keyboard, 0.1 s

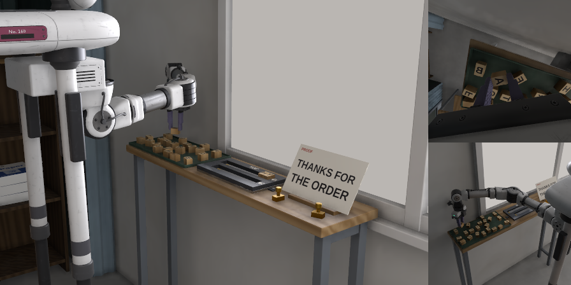R -155 499 2170, -1 100 0, 93 1 -37, 31. Base. Camera 564, 0 25 97, 100 0 0

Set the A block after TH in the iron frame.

> d6 r3 s11 q1 x10
